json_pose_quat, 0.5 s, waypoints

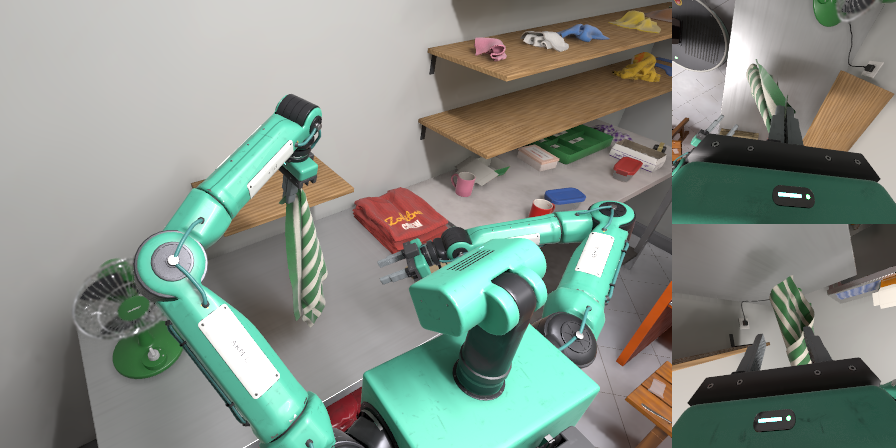R 504 -135 1159, 40 79 -46, -89 46 1, 57. L 582 97 1435, 20 7 -98, 95 24 21, 2. Base. Camera -175 382 1974, 70 -38 -61, -47 -88 1
{"right": {"position": [0.504, -0.135, 1.159], "rotation": [0.438, -0.442, 0.732, 0.275], "gripper": 0.057}, "left": {"position": [0.582, 0.097, 1.435], "rotation": [0.056, 0.611, 0.784, 0.091], "gripper": 0.002}, "base": [0.000, 0.000, 0.000]}

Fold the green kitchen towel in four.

{"right": {"position": [0.511, -0.128, 1.152], "rotation": [0.443, -0.446, 0.724, 0.283]}, "left": {"rotation": [0.073, 0.462, 0.880, 0.080], "gripper": 0.000}}
